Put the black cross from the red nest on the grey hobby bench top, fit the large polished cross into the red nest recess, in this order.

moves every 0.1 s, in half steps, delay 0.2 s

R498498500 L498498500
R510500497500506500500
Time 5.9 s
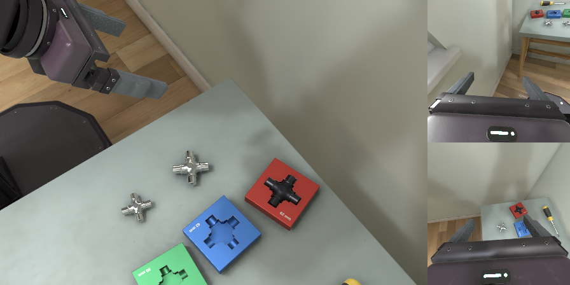C560 R475611345562573529549493413110e446497359 L424640478573559466445522420110e305583531

R529504492502514500494
R549508485502524500500 L498500500
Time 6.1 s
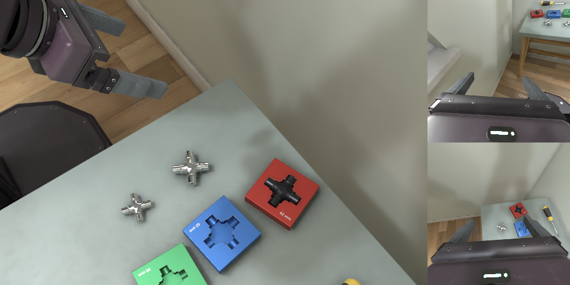C560 R477611345563573528548493412110e446497359 L424640478573559466445522420110e305583531

R568514478500532498496
R576520477500534498500
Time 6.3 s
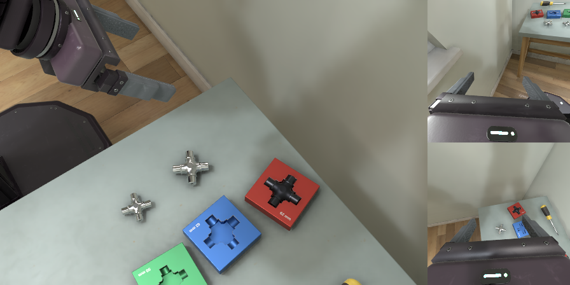C560 R482612343565573523540494409104e447497361 L424640478573559466445522420110e305583531

R576526479502536498496
R572532479502538500500
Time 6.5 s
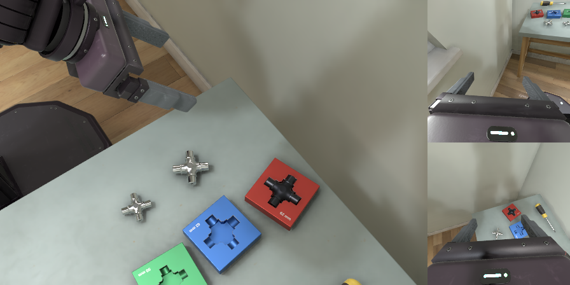C560 R491614340568572515528494404100e448498363 L424640478573559466445522420110e305583531

R570540479502538500496e517516509
R564548478502538498500
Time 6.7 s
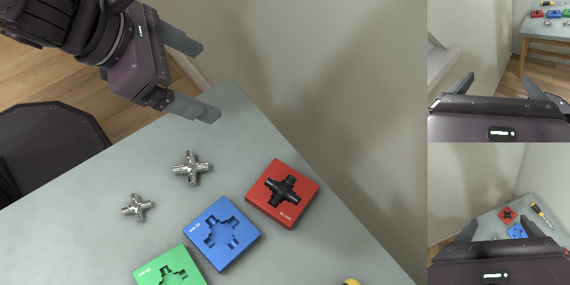C560 R499618338569572506514495401096e450500365 L424640478573559466445522420110e305583531

R557556480502540498495
R549564483502540500500
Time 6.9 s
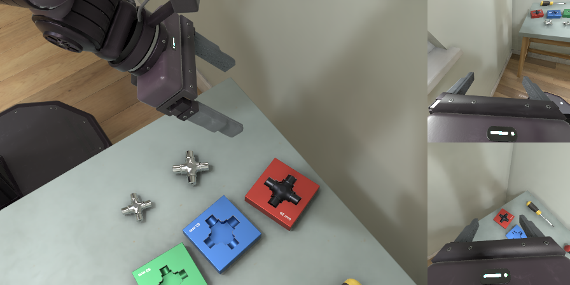C560 R507624336570572497499496400092e452502364 L424640478573559466445522420110e305583531

R541568485502538500496
R529560488500532500500e526550476
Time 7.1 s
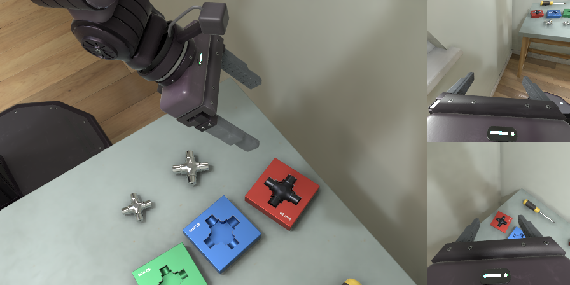C560 R513631334569572487484497401087e456507363 L424640478573559466445522420110e305583531

R517546491500524500500e518540477
R509534491500520500500e525538522
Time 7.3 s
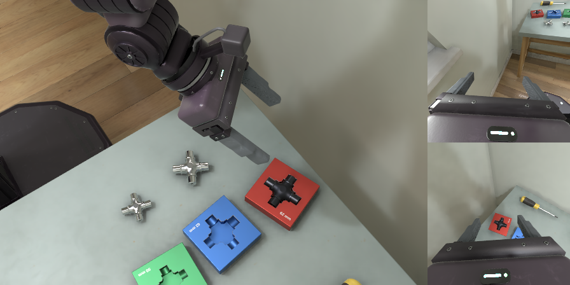C560 R517638333567572479472498404083e459513360 L424640478573559466445522420110e305582531

R507532492500518500500e537550599
R508538499500518500496e539570635
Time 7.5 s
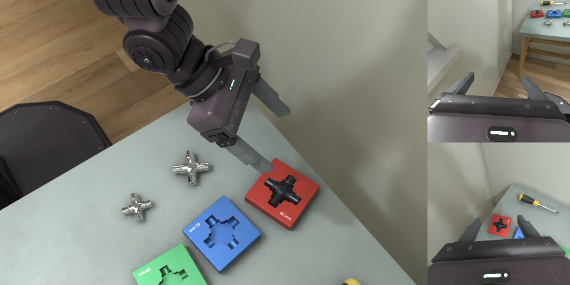C560 R519642331565572474465498406083e461517362 L424640478573559466445522420110e305582531

R508556501502524500500e529598640
R508570499502530500500e513618627
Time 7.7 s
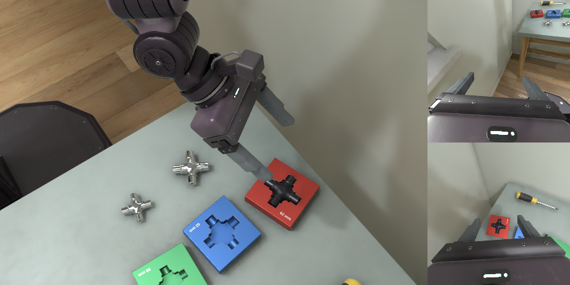C560 R520647331563572470459498409079e466524377 L424640478573559466445522420110e305583531

R504576496502530500500e500614594
R500572496502524498500e494604558
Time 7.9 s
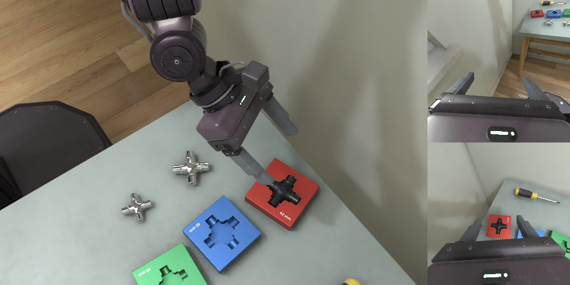C560 R521655331559572464449499414079e467537391 L424640479573559466445522420110e305583531

R498560496500514498500e492582532
R498544498500506500497e493558516
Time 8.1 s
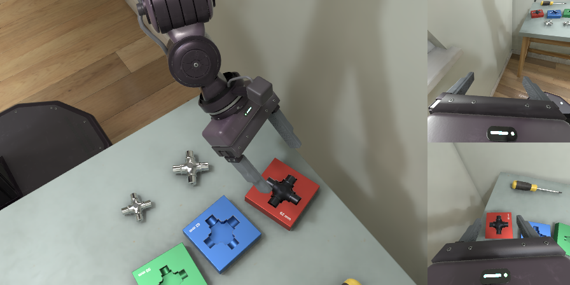C560 R522663331556572459441500419079e467549397 L424640478573559466445522420110e304583531

R498522500500502500497
R498506500500500500497
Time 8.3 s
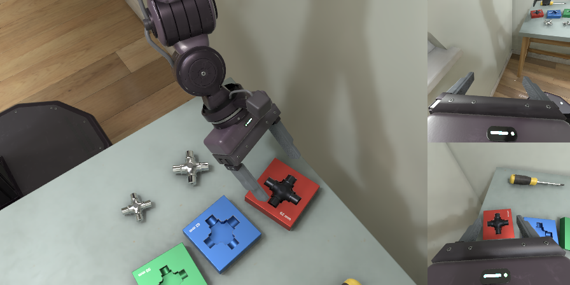C560 R522669330555572458439500421079e466555399 L424640478573559466445522420110e304582531

hold
hold
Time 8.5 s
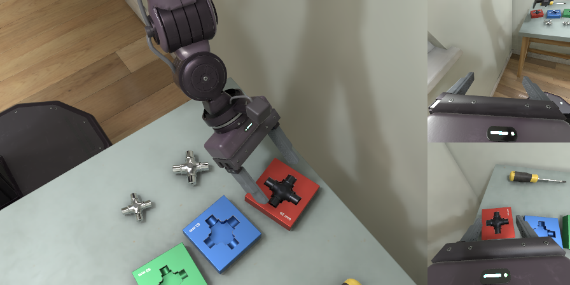C560 R522670331555572457439500421076e466556399 L424640478573559466445522420110e304583531

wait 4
R498496500
hold
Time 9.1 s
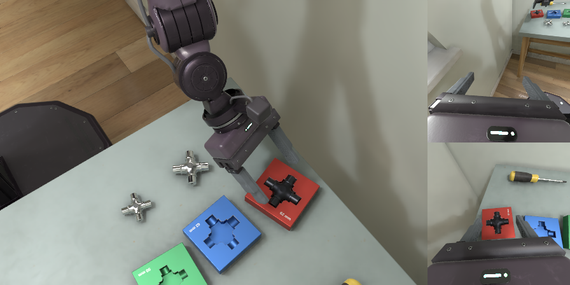C560 R522670330555572457439500421076e466556399 L424640478573559466445522420110e304583531

R498496500
hold
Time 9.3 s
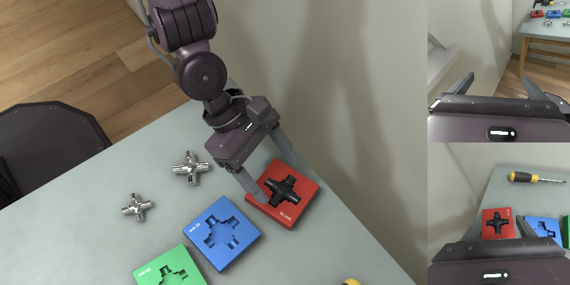C560 R522669330555572457439500421076e466556399 L424640478573559466445522420110e304583531

hold
R510514497500500498500e496526502
R520528493e492550503
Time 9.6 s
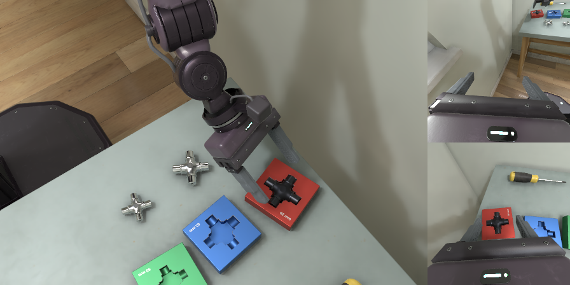C560 R522669330555572457439500421076e466556399 L424640478573559466445522420110e304583531

R516532495e490554505
R506528496e487546509
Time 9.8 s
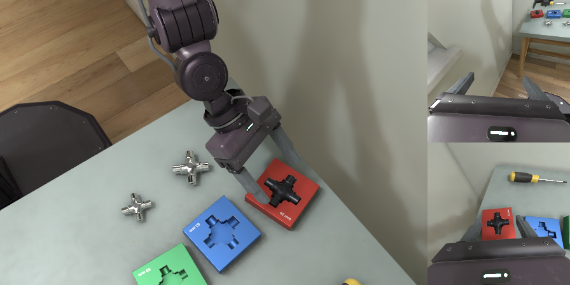C560 R524672330555572458439500421076e465561400 L424640478573559466445522420110e304582531

R500520500e487536509
R498514500e490526505
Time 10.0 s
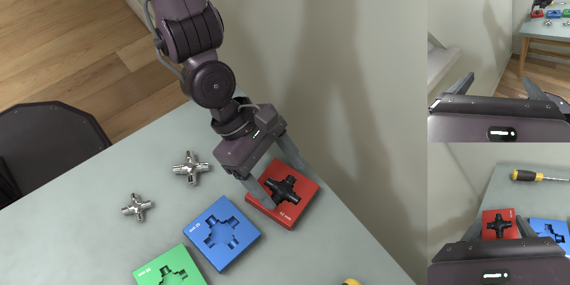C560 R525676329555572457439500421076e464566401 L424640478573559466445522420110e304583531

hold
hold
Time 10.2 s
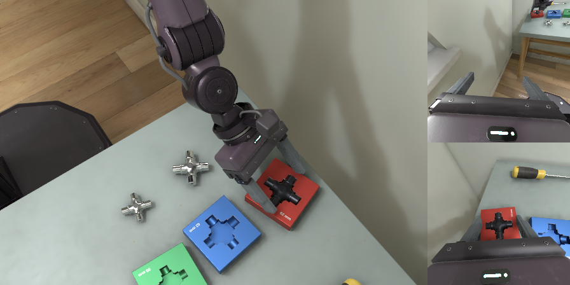C560 R526678330555572458439500421076e463569401 L424640478573559466445522420110e304582531

R498500500500500500460
R498500500500500500460
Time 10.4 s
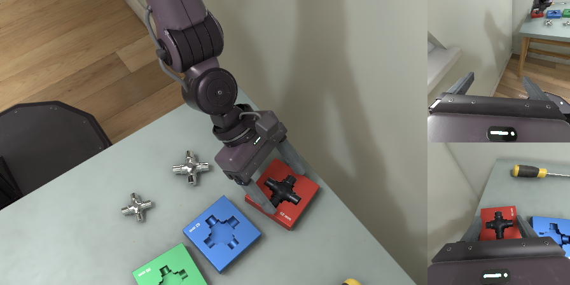C560 R525678329555572457439500421076e463570401 L424640478573559466445522420110e304582531

R498500500500500500460
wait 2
R498500498500500500460
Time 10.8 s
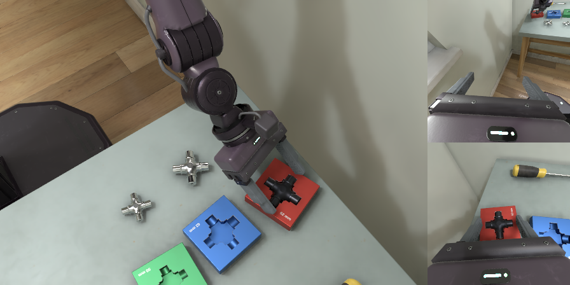C560 R525678330555571457439500421072e463570401 L424640478573559466445522420110e304582531

R498500500500500500490
R498500500500500500490
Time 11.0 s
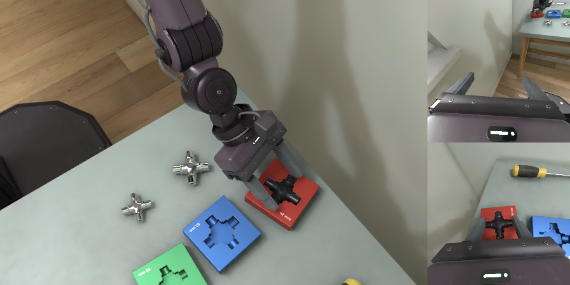C560 R525678330555571457439500421061e463570401 L424640478573559466445522420110e304582531

R498500500500500500490
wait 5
R498492498
R498480500500498500500e495496516
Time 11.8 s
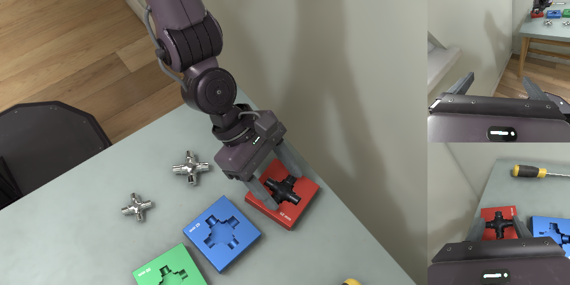C560 R525678330556571457439500421061e463570401 L424640478573559466445522420110e305582531

R496462504500494500500e490492531
R487452513500490500500e483490545
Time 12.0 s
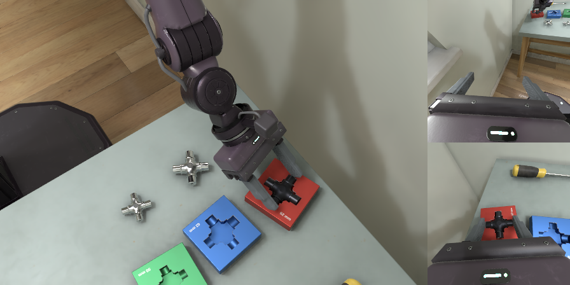C560 R525677329556572458439500420061e462569403 L424640478573559466445522420110e304582531

R470452536500482500500e463504568
R452462557500476500500e440522586
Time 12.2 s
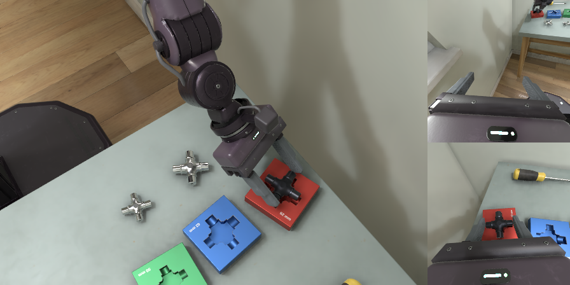C560 R524672331557572460442500418061e460568408 L424640478573559466445522420110e304583531

R441480570500474498500e432526582
R439498572500474498500
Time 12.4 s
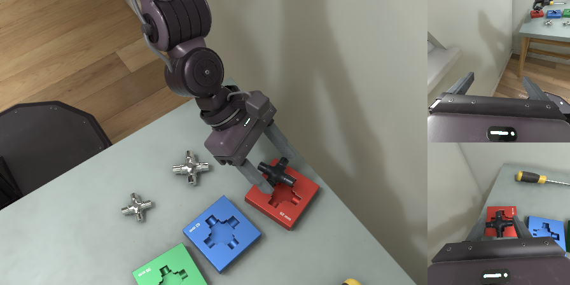C560 R519668337560572466450500413061e454570418 L424640478573559466445522420110e304583531

R448512561498476500500
R459522549500480500500
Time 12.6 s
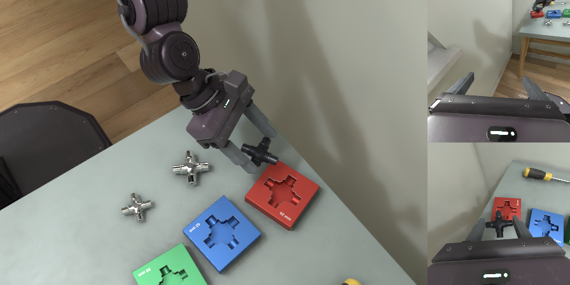C560 R513667346564572472460501409061e448572425 L424640479573559466445522420110e304583531

R470526534500486500500
R481524519500490500500
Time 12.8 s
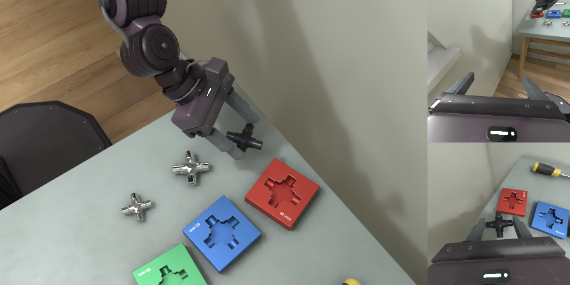C560 R508670352566572477467500406061e444573428 L424640479573559466445522420110e304583531

R489514509500494500500
hold
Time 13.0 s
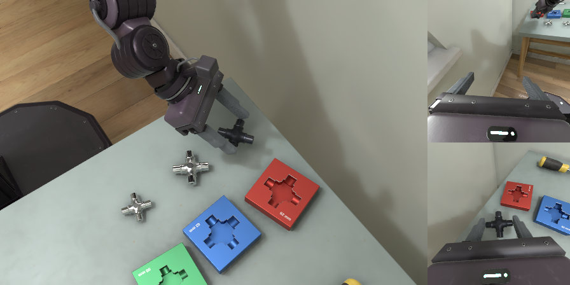C560 R506672354566572480471500404061e443574428 L424640478573559466445522420110e304583531

hold
hold
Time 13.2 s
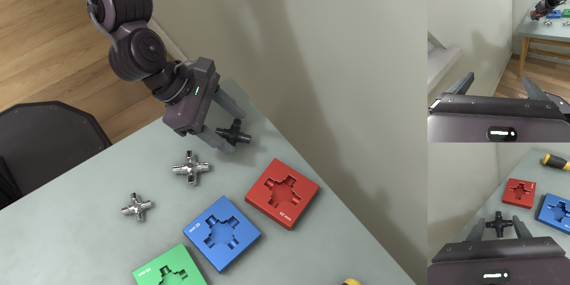C560 R506673355567572480472500404061e442575428 L424640478573559466445522420110e305583531

R498512498
R498526498
R498526498
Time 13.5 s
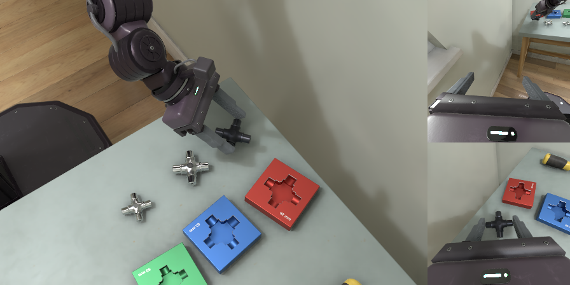C560 R506673355567572480472500404061e443575428 L424640478573559466445522420110e304583531

R500518500
R498514500
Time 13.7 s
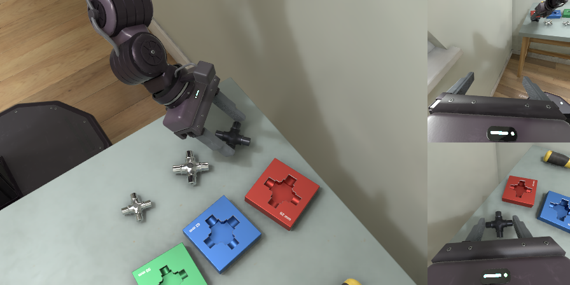C560 R505677354567572480471500404061e443577427 L424640478573559466445522420110e304583531

R498510500
hold
